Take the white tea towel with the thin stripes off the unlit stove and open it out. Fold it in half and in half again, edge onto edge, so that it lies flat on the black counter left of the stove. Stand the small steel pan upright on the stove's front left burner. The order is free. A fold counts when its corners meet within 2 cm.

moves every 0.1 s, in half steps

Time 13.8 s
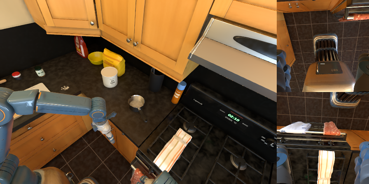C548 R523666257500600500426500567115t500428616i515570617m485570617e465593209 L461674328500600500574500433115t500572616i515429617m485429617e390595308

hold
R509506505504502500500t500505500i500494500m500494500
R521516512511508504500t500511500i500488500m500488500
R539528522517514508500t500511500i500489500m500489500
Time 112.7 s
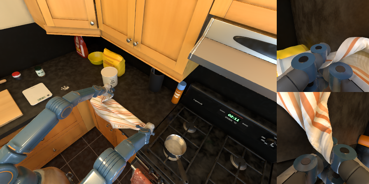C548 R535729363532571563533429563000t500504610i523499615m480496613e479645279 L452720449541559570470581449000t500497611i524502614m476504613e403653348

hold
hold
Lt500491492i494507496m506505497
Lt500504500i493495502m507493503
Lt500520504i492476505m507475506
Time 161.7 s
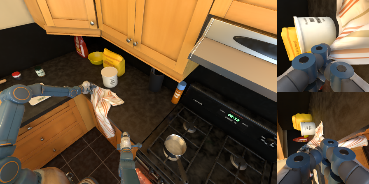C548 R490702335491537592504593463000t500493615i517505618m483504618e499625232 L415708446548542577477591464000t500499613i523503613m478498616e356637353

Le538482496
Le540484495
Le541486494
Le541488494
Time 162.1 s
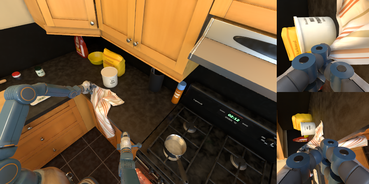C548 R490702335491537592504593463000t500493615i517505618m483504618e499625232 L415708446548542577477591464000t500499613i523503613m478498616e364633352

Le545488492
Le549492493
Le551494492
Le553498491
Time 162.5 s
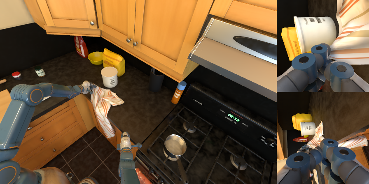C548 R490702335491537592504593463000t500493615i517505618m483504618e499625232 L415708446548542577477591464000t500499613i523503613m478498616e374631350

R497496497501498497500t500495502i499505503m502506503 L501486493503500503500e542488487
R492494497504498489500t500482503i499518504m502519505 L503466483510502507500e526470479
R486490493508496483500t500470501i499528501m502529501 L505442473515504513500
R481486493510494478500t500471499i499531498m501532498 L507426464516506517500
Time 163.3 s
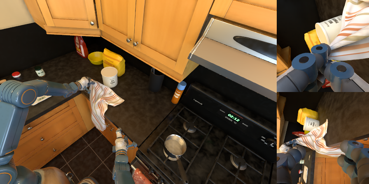C548 R484698333493529595531592475056t500459616i515538618m485538618e495620235 L418682433547535581458590486000t500499613i523503613m478498616e381610334

R478484495510492473500 L511414457522508519500
R479486492510492473500 L511414457520508519500
R479486492512492473500m500501500 L509414458520508519500
R478486495512492473500 L510414460522508519500
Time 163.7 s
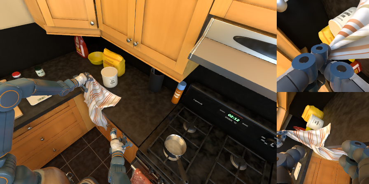C548 R480695332493522597551585485059t500458616i515540617m485540617e493618236 L420663424547529583444583503000t500499613i523503613m478498616e378599321

R475486498511494475500 L512414459521508517500e476462443
R475488498511494475500 L512414459519508518500e471466443
R476488496511494475500 L512412464520506519500
R477488497511494475500 L513414466519506518500
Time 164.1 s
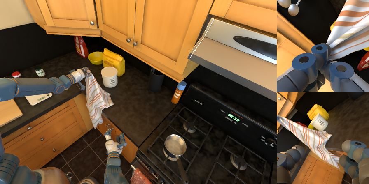C548 R474692331491516598567574494060t500458616i515540617m485540617e492618239 L423644415549522585434573519000t500499612i523503613m478498616e371591309

R476488500509496476500 L514414467518504516500
R478492501508498479500 L513416470516502517500
R480492500508498479500 L516418473516502517500
R480492500508500479500 L519418474516502517500
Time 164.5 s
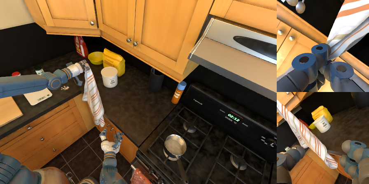C548 R470690331491511599579561500060t500458616i515540617m485540617e490617242 L426626409548518586426561529000t500499612i523503613m478498616e365587299

R478492501509500481500 L519416474516500515500
R479492503509500481500 L519414474516500515500
R479490503508498479500 L517416475516500517500
R477492502508498479500e497504512 L517416475516500515500
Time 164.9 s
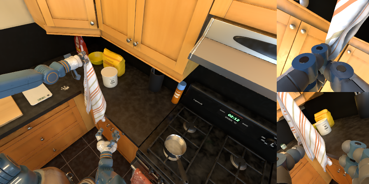C548 R465688332492506600588548504060t500458616i515540617m485540617e489617245 L430608403547514587419547536000t500499612i523503613m478498616e369585288

R478492504507500481500e498506514 L517416475516502515500
R478492504507500481500 L517418475514502516500
R476492505508500479500 L515418475514500516500
R478494504508500479500 L515418475516500517500
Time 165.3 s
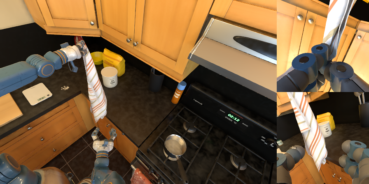C548 R460686333493501600594533507060t500458616i515540617m485540617e488618249 L433589398546510588415533541000t500499612i523504613m478499616e372584281

R478494504509500481500 L515416475516502517500
R478492504509500481500 L515418475516500515500
R476492505508498479500 L515418475516500515500
R476492505508498479500 L517418475516502515500
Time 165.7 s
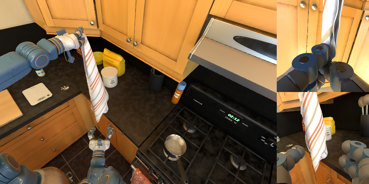C548 R455685334492496600598517509060t500458616i515540617m485540617e486619254 L437571392545505589412517544000t500499612i523504613m478499616e374585278

R478492504507500481500 L515420475516502515500
R478492506507500481500 L512422479513500514500
R482494504506500484500 L511436482512500512500
R488496503506500489500 L509456487509500509500
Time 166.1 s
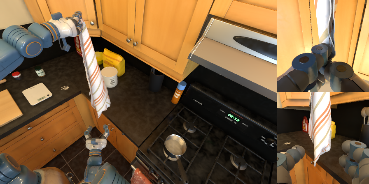C548 R450683335491492599600503510060t500458616i515540617m485540617e483619258 L440555388546501589411503546000t500499612i523504613m478499616e376585280

R494498501 L505476491504500505500
R497500499501500497500 L501490497
hold
hold
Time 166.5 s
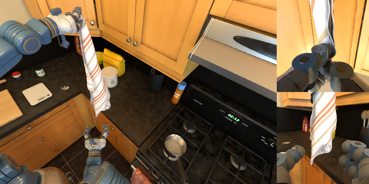C548 R450683335491491599600500509060t500458616i515540617m485540617e483620259 L441552387546500589411500546000t500499612i523504613m478499616e376585281

R500498500
hold
hold
hold
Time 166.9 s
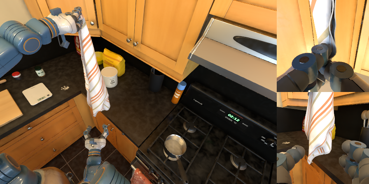C548 R450683335491491599600500510060t500458616i515540617m485540617e483619259 L441552387546500589411500546000t500499612i523504613m478499616e376585281

hold
hold
hold
hold
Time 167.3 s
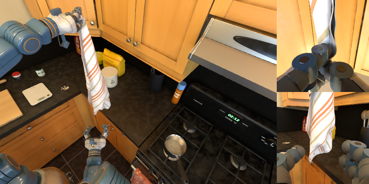C548 R450683335491491599600500510060t500458616i515540617m485540617e483619259 L441552387546500589411500546000t500499612i523504613m478499616e376585281

hold
hold
hold
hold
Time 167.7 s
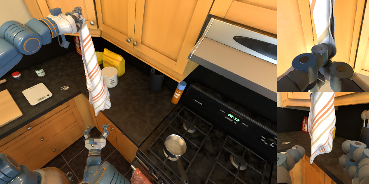C548 R450683335491491599600500510060t500458616i515540617m485540617e483619259 L441552387546500589411500546000t500499612i523504613m478499616e376585281

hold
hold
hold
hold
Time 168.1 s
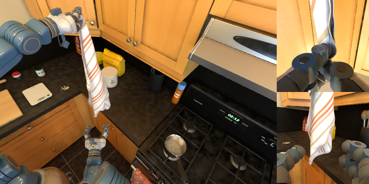C548 R450683335491491599600500510060t500458616i515540617m485540617e483619259 L441552387546500589411500546000t500499612i523504613m478499616e376585281

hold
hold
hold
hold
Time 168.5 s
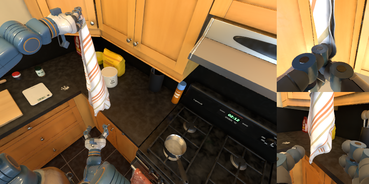C548 R450683335491491599600500510060t500458616i515540617m485540617e483619259 L441552387546500589411500546000t500499612i523504613m478499616e376585281

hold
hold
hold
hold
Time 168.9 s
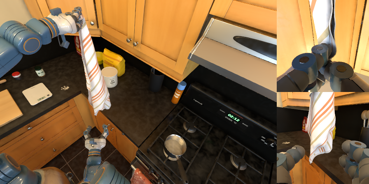C548 R450683335491491599600500510060t500458616i515540617m485540617e483619259 L441552387546500589411500546000t500499612i523504613m478499616e376585281

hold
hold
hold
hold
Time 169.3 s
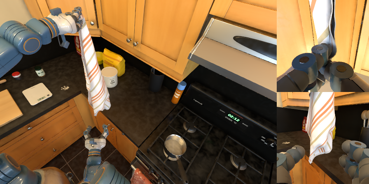C548 R450683335491491599600500510060t500458616i515540617m485540617e483619259 L441552387546500589411500546000t500499612i523504613m478499616e376585281

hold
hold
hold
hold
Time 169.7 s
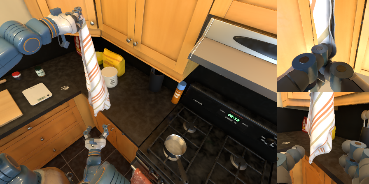C548 R450683335491491599600500510060t500458616i515540617m485540617e483619259 L441552387546500589411500546000t500499612i523504613m478499616e376585281

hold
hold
R496498502498498501500t500501499
R482492517493496499500t500505499i500495500m500495500
R466486536488496499500t500505500
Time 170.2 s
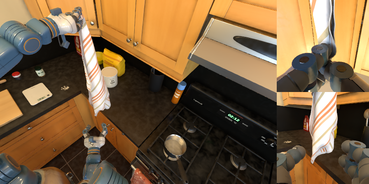C548 R447682338489495599599500511056t500460616i515539617m485539617e481618258 L441552387546500589411500546000t500499612i523504613m478499616e376585281

R453480550483494497500t500505500i500495500m500495500
R445476556480492496500t500504500i500495500m500495500
R441474558479492497500t500504499i500496499m500496499
R444474559479492497500t500502500i500498500m500498500
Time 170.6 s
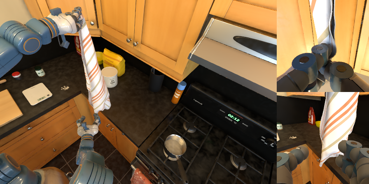C548 R435677350483510598599500517046t500465615i515534617m485534617e471610260 L441552387546500589411500546000t500499612i523504613m478499616e376585281

R447478557479492497500t500504499i500497499m500497499e446470507
R453480555481492498500t500509497i500493498m500493498e426466512
R468484550488494499500t500501500i500499500m500499500e435478517
R483490543t500497501i500502501m500502501e463496519 L497498499
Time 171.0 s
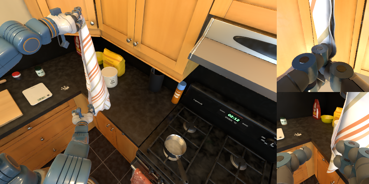C548 R426673362478521595598500522038t500470614i515530616m485530616e458604263 L440552387546500589411500546000t500499612i523504613m478499616e376585281

R494498540t500495502
R497500541i500502501
R498500538
R496500535
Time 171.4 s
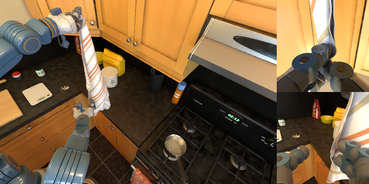C548 R426674370478521595598500522044t500466616i515533617m485533617e455607268 L441552387546500589411500546000t500499612i523504613m478499616e376585281

R495498533
R494500529
R494500525
R491500524
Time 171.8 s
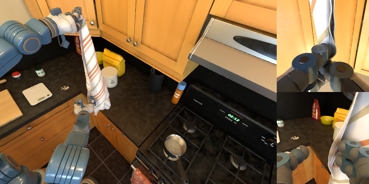C548 R424674378478521595598500522045t500466616i515533617m485533617e454609271 L441552387546500589411500546000t500499612i523504613m478499616e376585281

R489498523e478506515
R488498521e474504514
hold
R499500503
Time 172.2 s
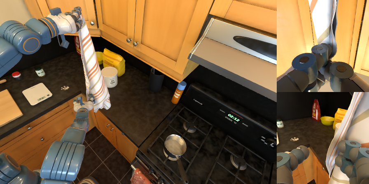C548 R422673382478521595598500522045t500466616i515533617m485533617e450611274 L440552387546500589411500546000t500499612i523504613m478499616e376585281

hold
hold
hold
hold
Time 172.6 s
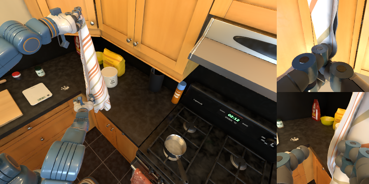C548 R422674382478521595598500522045t500466616i515533617m485533617e450611274 L441552387546500589411500546000t500499612i523504613m478499616e376585281

hold
hold
hold
hold
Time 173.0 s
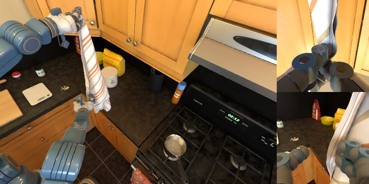C548 R422674382478521595598500522045t500466616i515533617m485533617e450611274 L441552387546500589411500546000t500499612i523504613m478499616e376585281

hold
hold
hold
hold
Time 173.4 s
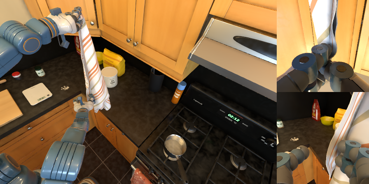C548 R422674382478521595598500522045t500466616i515533617m485533617e450611274 L441552387546500589411500546000t500499612i523504613m478499616e376585281

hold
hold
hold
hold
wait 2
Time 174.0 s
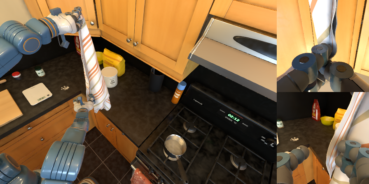C548 R422674382478521595598500522045t500466616i515533617m485533617e450611274 L441552387546500589411500546000t500499612i523504613m478499616e376585281

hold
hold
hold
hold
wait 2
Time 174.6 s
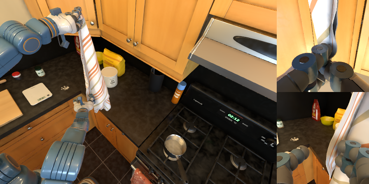C548 R422674382478521595598500522045t500466616i515533617m485533617e450611274 L441552387546500589411500546000t500499612i523504613m478499616e376585281

R500504500t500505500i500495500m500495500 L501500497500494500500
R500510500500502500500 L501500497500488500500
R503514501i500495500 L505498496500484500500
R503514501t500505499i500496499m500497499e490504507 L505498496502484499500
